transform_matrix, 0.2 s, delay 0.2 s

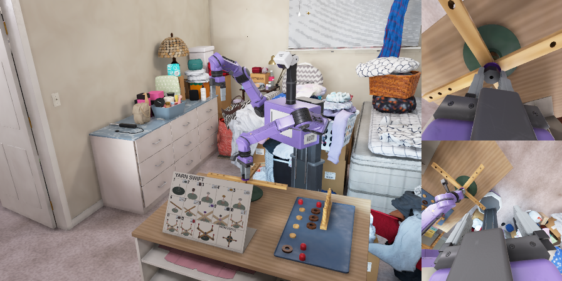R 498 -132 1338, 0 0 -100, 0 -100 0, 94. L 489 102 921, 0 0 -100, 8 100 0, 34. Base. Camera 1498 1486 1770, -47 -81 -34, -85 52 -6
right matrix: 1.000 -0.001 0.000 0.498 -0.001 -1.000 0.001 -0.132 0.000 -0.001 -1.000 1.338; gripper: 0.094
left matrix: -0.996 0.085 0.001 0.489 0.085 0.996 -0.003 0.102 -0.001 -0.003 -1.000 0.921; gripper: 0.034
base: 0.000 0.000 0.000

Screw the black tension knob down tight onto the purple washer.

right matrix: 1.000 -0.001 0.000 0.497 -0.001 -1.000 0.000 -0.132 0.000 0.000 -1.000 1.338
left matrix: -0.541 0.841 -0.002 0.489 0.841 0.541 -0.002 0.102 -0.001 -0.003 -1.000 0.922; gripper: 0.021
